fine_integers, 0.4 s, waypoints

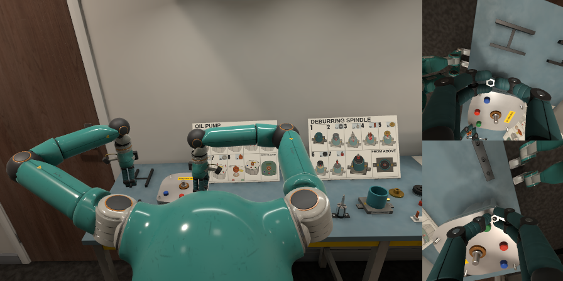R 394 50 155, 0 -1 -100, -95 31 0, 2, tips 0 -10 146, 12 10 147, -12 8 146. L 407 324 203, 0 -1 -100, 98 21 0, 2, tips 0 11 129, 12 -9 131, -12 -8 130. Base. Camera -464 -48 828, 89 6 -46, 3 -100 -6
39430,5027,15529,18407,-25348,177,164,0,-973,14555,1152,954,14658,-1151,849,14642,40708,32414,20346,19780,24385,-103,202,0,1069,12901,1152,-924,13081,-1151,-763,13026,0,0,0

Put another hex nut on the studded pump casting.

39441,5036,15055,18411,-25344,175,0,0,-397,14336,1151,438,14470,-1151,365,14449,40706,32409,20346,19781,24384,-104,54,0,805,12709,1152,-566,12894,-1151,-605,12936,14,12,0
